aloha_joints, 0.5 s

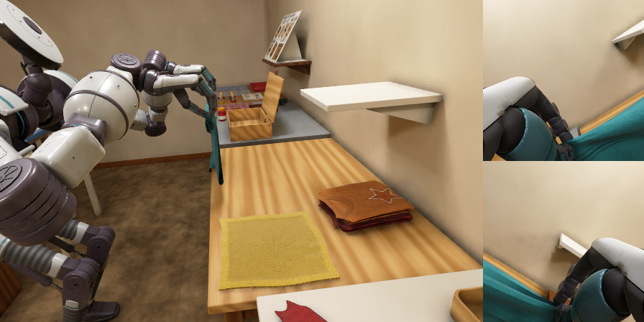R joints 114 51 -59 134 35 -92 69, 713 -142 289, 49 0 -87, 87 -1 49, 0, tips 23 53 151, 31 70 154, 6 68 153. L joints 83 44 -19 135 31 -96 42, 710 231 285, 49 -1 -87, -87 0 -49, 0, tips 24 -51 151, 30 -71 154, 6 -68 153. Torso joints 289. Base. Camera 763 -1008 493, 5 92 -40, 99 -8 -7
[1.447, 0.763, -0.338, 2.358, 0.541, -1.679, 0.729, 0.00, 0.024, -0.051, 0.151, 0.030, -0.071, 0.154, 0.006, -0.068, 0.153, 1.986, 0.895, -1.034, 2.343, 0.603, -1.609, 1.201, 0.00, 0.023, 0.053, 0.151, 0.031, 0.070, 0.154, 0.006, 0.068, 0.153, 0.289, 0.000, 0.000, 0.000]

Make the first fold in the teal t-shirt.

[1.419, 0.737, -0.379, 2.255, 0.515, -1.613, 0.699, 0.00, 0.025, -0.070, 0.144, 0.029, -0.057, 0.149, 0.006, -0.064, 0.151, 1.947, 0.877, -1.077, 2.243, 0.582, -1.535, 1.171, 0.00, 0.024, 0.070, 0.144, 0.029, 0.056, 0.149, 0.006, 0.064, 0.151, 0.289, 0.000, 0.000, 0.000]
